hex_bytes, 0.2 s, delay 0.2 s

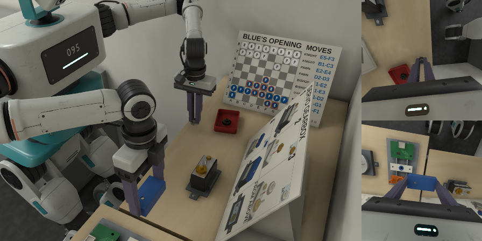R -89 578 477, 0 100 0, 46 0 89, 89. L 34 669 881, 0 100 0, -90 0 43, 13. Camera 720, -1 61 79, 100 2 0

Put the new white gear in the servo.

80080080080080080061B97C71A6A380980881AFFF
